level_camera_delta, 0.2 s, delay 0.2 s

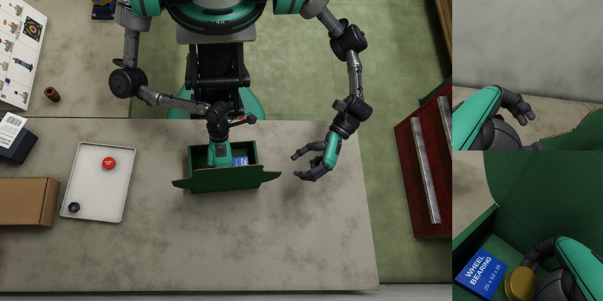R 28 1062 322, 1 100 -1, 10 -1 -99, 45, tips 15 16 124, 24 75 126, 6 75 125, -10 43 56, -22 42 51. L 229 887 274, -81 57 -15, -16 4 99, 31, tips 15 -24 124, 23 -70 125, 6 -70 125, -10 -40 66, -22 -39 59. Base. Camera 1111, 3 94 34, 100 -3 0

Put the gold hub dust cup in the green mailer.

R500528501500500500486t501515498i499493499m500492498r500500500l501499501 L500500500500500500499t500500500i500500501m500499501r499500500l500500500 B500500500
